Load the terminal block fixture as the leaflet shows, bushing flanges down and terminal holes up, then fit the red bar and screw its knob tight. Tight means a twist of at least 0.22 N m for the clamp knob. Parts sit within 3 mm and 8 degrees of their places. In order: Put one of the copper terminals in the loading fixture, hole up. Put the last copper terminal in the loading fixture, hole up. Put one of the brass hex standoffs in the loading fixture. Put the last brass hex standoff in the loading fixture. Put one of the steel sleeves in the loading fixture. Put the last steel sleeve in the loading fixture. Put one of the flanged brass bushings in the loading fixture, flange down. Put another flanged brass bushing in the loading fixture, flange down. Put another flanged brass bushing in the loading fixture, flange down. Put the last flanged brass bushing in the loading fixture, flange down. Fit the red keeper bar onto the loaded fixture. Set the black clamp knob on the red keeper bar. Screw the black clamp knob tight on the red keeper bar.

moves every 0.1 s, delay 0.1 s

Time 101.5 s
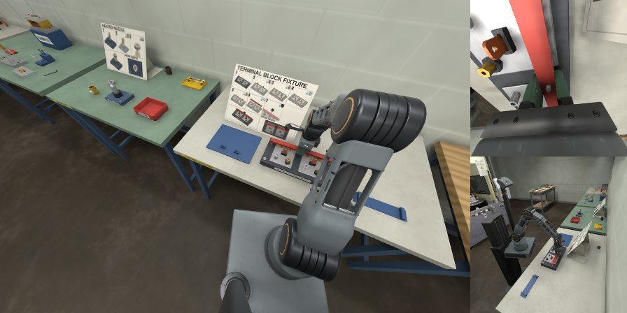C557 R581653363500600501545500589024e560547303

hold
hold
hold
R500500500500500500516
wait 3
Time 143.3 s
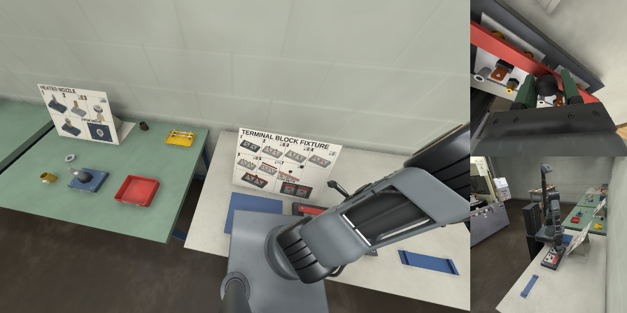C557 R607669293501600499567500574043e576541277

R500499499500439500500
R500499500500440500500
R500500500500454500460
R500500500499478500460
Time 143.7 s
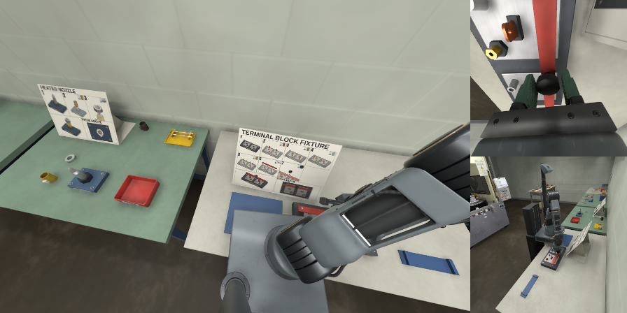C557 R607669292501600500486500599043e576541277

R500500500500494500460
hold
hold
hold
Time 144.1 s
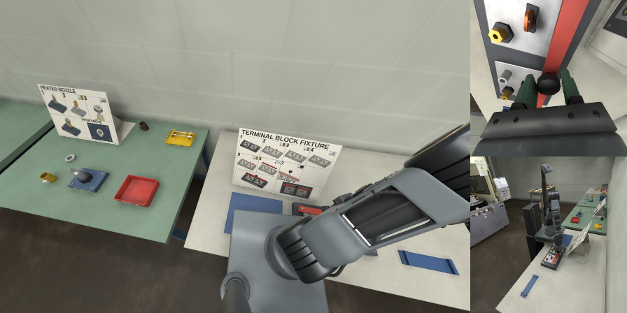C557 R607669292501600500475500597043e576541277

hold
R500500500499500500463
hold
R500500500500500500500
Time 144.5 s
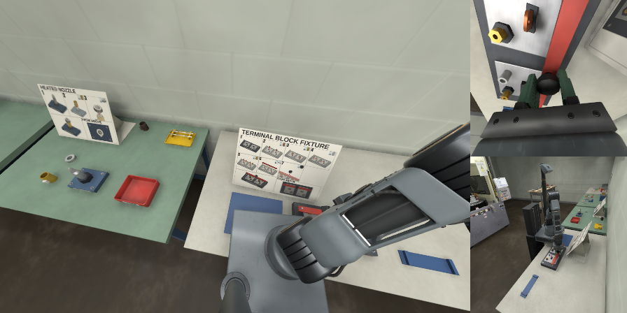C557 R607669293501600500475500597035e576541277

R500500500500513500500
R500500500500537500500
R500500500500554500500
R500500501500560500500
